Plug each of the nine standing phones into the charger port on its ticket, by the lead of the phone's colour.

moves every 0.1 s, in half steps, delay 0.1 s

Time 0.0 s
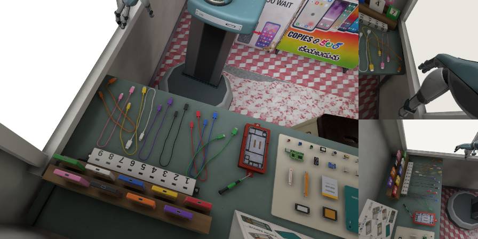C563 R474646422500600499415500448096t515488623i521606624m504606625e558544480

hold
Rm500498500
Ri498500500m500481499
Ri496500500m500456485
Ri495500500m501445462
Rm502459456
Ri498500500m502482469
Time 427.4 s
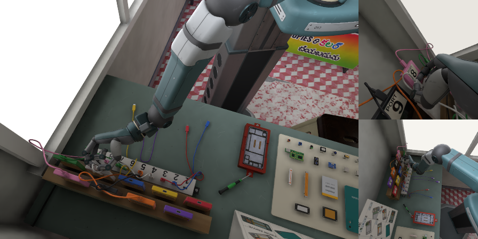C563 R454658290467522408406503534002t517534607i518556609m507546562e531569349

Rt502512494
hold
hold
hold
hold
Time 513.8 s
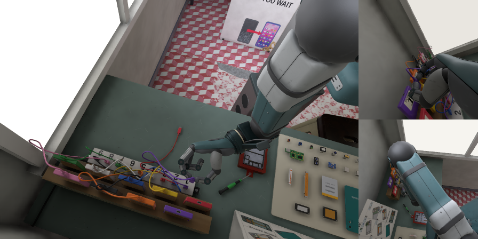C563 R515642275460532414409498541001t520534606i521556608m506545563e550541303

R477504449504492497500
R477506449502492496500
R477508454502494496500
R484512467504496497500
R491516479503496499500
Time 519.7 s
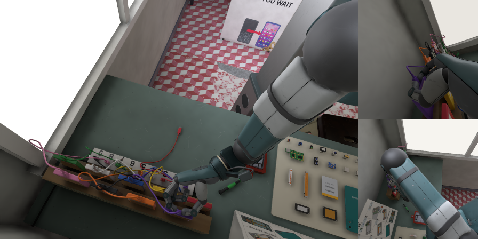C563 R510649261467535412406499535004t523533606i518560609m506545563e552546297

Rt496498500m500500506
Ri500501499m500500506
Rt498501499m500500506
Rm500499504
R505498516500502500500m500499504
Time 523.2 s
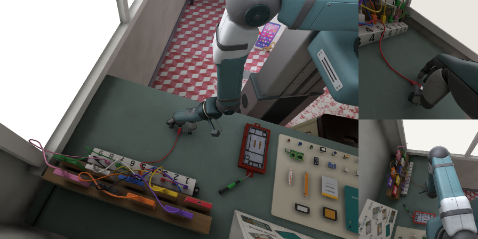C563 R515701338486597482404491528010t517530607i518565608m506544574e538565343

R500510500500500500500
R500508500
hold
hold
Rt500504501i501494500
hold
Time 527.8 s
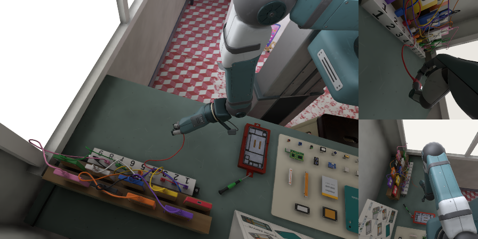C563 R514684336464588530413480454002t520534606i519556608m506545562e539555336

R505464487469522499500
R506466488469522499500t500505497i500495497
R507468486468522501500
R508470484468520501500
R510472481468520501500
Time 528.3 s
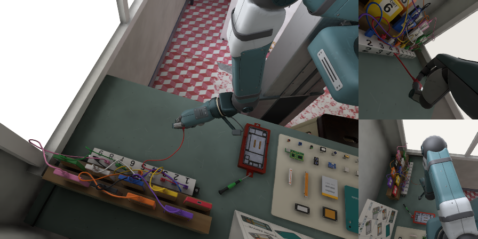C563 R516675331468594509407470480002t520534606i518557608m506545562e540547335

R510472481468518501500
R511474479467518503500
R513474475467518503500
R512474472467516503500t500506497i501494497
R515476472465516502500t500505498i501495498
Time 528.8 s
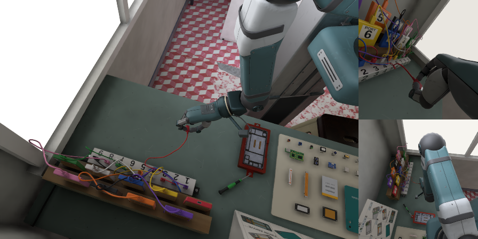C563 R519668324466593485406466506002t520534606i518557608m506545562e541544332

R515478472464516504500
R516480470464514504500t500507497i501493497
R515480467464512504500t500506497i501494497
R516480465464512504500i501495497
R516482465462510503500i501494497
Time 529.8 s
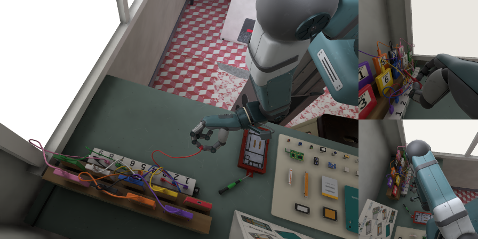C563 R527656303456563437412482543002t519534606i519556609m506545562e543549317

R518492444462498503500
R518494440462494503500
R519496438463492501500
R516496448470492502500
R511498461477494501500
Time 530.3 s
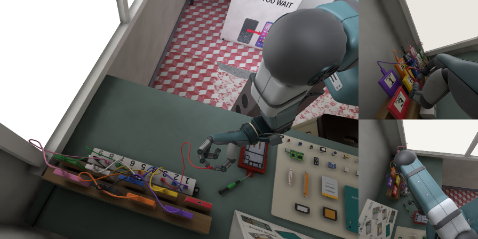C563 R532654287459539418410495543002t519534606i518557609m506545562e546558304

R507500479
hold
R500498500500500500500
hold
R500500500
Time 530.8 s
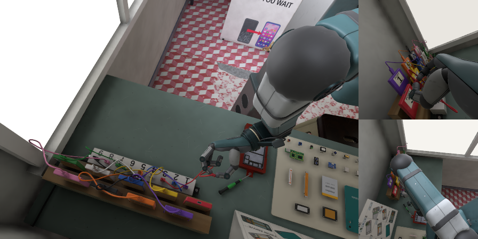C563 R533653285460534415409497542002t519534606i518557609m506545562e547559302

hold
hold
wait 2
R497502485493498505500t500507496i501494497
R493504467483494511500i501493497
R491508452478492516500
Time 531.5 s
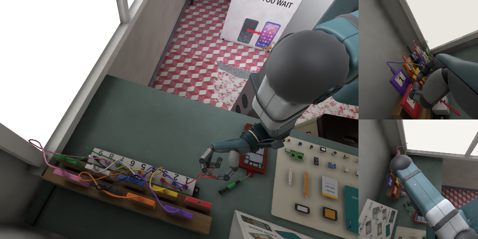C563 R532654280461525412408495540002t519534606i518557609m506545562e548562300

R486508445476490517500
R477508445477492517500
R471508451484492518500
R472512467491496513500t500508496i501492496
R475514487495500506500i501493496
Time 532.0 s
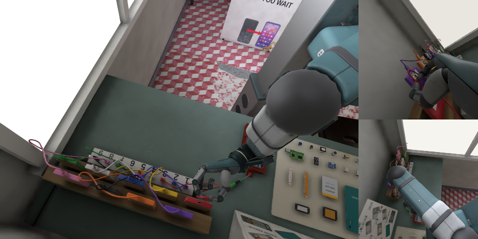C563 R526655268464506407407488535002t519534606i518556609m506545562e551573294

R485510499i502491495
hold
hold
hold
hold
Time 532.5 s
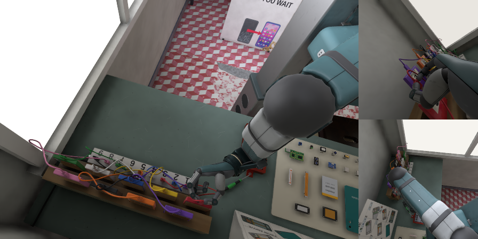C563 R524657268463505407408488536002t518534606i519556609m506545562e551575295

hold
R499500502
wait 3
R500502500498500490500
R500504500498500483500
R500502500498500487500
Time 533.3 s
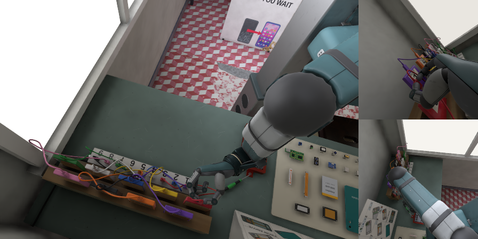C563 R524657268464506407407494536002t518534606i519556609m506545562e551573295

hold
hold
R500502500
R501506498
R501506498
R502506501
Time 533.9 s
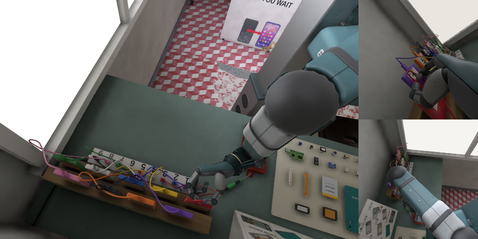C563 R524658268464507407407496536002t518534606i519556609m506545562e551573295

R502506501
Rt500509496i501489494
R499504497t500511495i502488493
Rt501512494i503487492
Rt501514493i503485491
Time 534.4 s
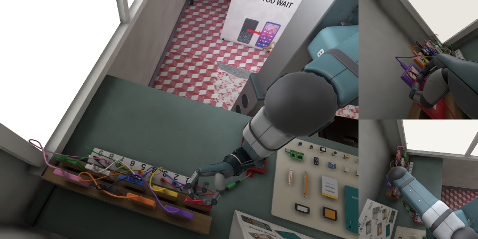C563 R524659268464507407407496536002t519534607i518556609m506545562e551574295

Rt501516491i504484489
Ri504483489
Rt501517491
hold
hold
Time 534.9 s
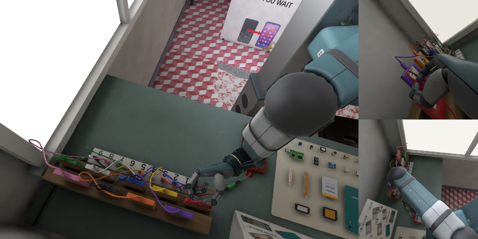C563 R524659268464507407407496536001t518534607i518556609m506545562e551574295

hold
hold
hold
hold
hold
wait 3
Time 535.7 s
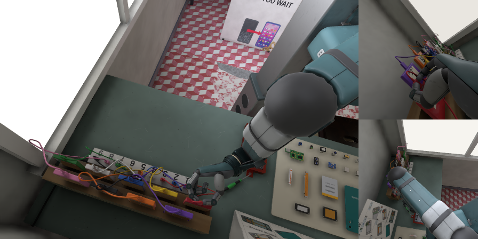C563 R524659268464507407407496536001t518534607i518556609m506545562e551574295

hold
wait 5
Rt501515492i503484490
Rt501511494i503488493
Rt501509495i502490494
hold
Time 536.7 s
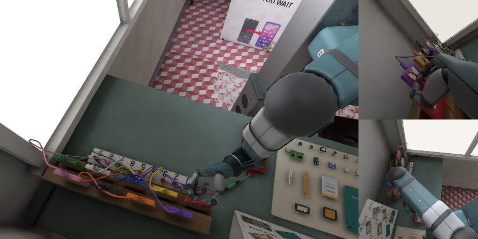C563 R524659268464507407407496536002t518534607i518556609m506545562e551574295

Rt500508496
hold
Rt501510495i502489493
R502500501t501511495
hold
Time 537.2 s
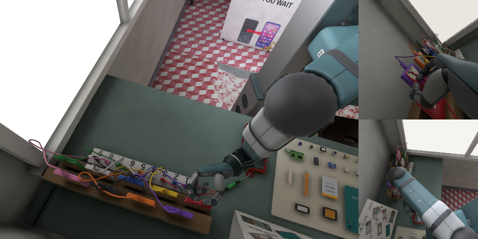C563 R524659268464507407407496536002t518534607i518556609m506545562e551574295

hold
hold
R500504500t501512494i503487492
R500506500
R502508501500500500500t501513493
R501508498t501515492i503485490
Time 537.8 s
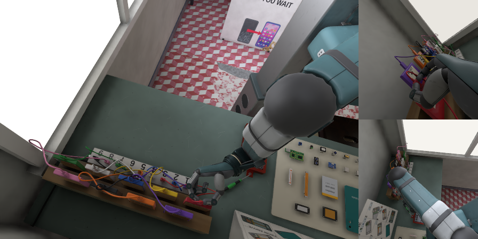C563 R524659268464506407407496536002t518534607i518556609m506545562e551574295

R501508498t502517490i504483488
R501510498t501519489i504481487
R500510500t502521487i504480485
R502510501i504479484
R503510499
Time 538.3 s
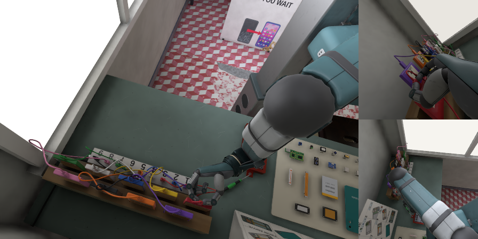C563 R524660268464506407407496536001t520535607i519556609m506545562e551575295

hold
hold
R500504500
R500500500t500516490i503484488m500499502
Rt499506497i501495495m500499506
R500500500t498498500i499505498m500497509
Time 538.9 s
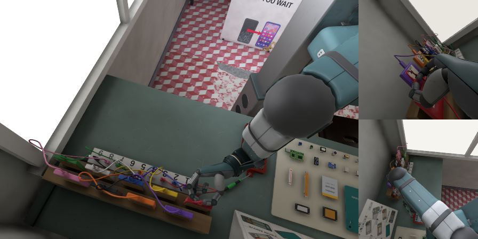C563 R524660268464507407407496536001t519535607i519557609m506544565e551575295

Rt498496501i499506498m500499508
Rt498495501i498506499m500500506
Rt499497500i499505500m500500502
Rm500501502
Rt500500499
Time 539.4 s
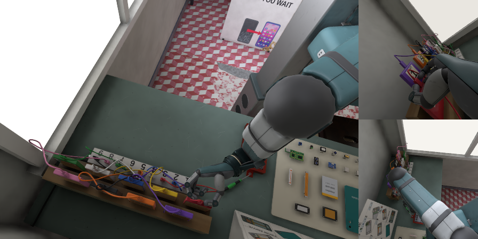C563 R525660268464507407407496536008t517531607i518564607m506543573e551575295

hold
R502500505
R508494527501504498500i500499501
R518488552504510497500
R525484572514512491500i500498500
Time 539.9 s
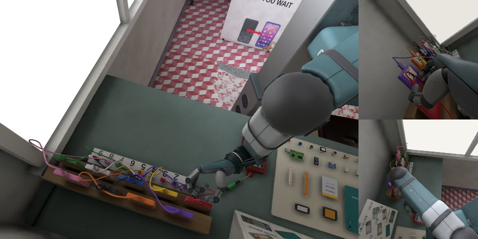C563 R527659276460510409408497540008t517531606i518564608m506544574e550574297

R529484583524514485500
R530484586527516483500
R526486588525516482500t499494501i499506500
R521488594519520481500t498482505i498517504
R514490602513526484500t497482510i498518509
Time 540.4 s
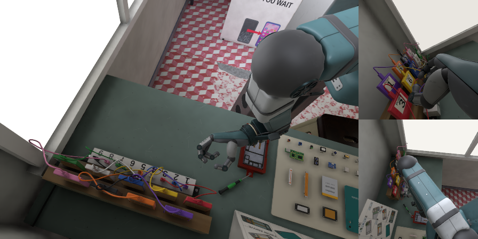C563 R533656300449536421416502555024t516520610i516575611m506544574e543563311

R509492604505530487500t498485509i499513508
R506492605500532491500i499507506
R503492606498534495500t500496502i500503502
R503492603497534494500
R500494586496530495500
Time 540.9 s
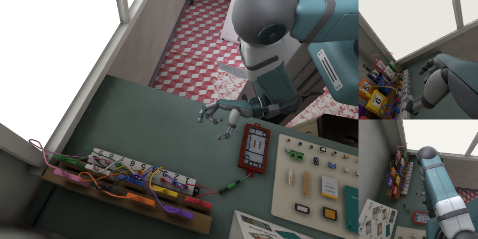C563 R534654328432540439436508577041t515508617i515585618m506544574e538561335

R501496564496522498500
R500498534498512499500
hold
hold
hold
R529500470500490491500
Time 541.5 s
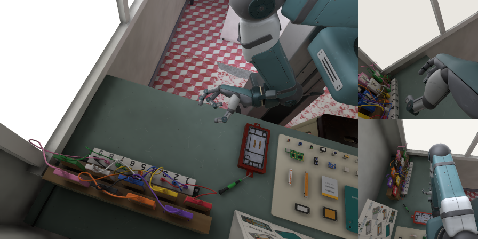C563 R534653334427540444443510581041t515508617i515585618m506544574e538560343

R553498446500480482500
R540498458500486487500
R516500483500494496500
hold
hold
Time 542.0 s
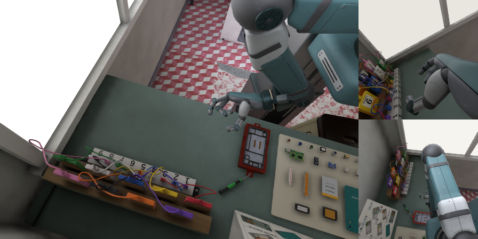C563 R542653327436546438436515576041t515508617i515585618m506544574e538560335

hold
hold
R500500500
hold
R501500498
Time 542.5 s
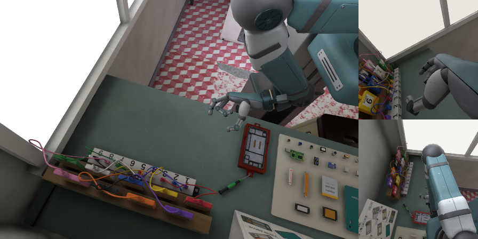C563 R542653327436545438436515576041t515508617i515585618m506544574e538560335

hold
hold
hold
hold
hold
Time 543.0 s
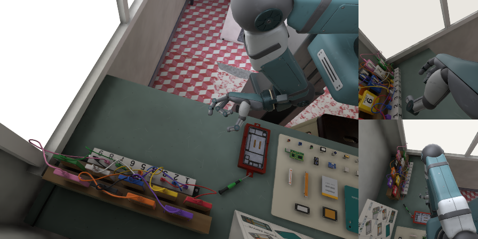C563 R542653326437545437436515576041t515508617i515585618m506544574e538560335

hold
hold
hold
hold
hold
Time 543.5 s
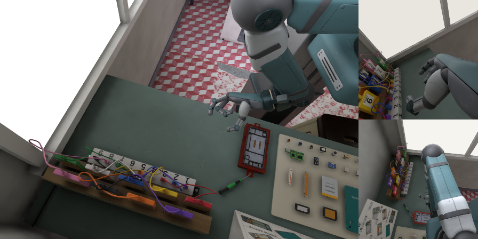C563 R542653326437545437436515576041t515508617i515585618m506544574e538560335

done
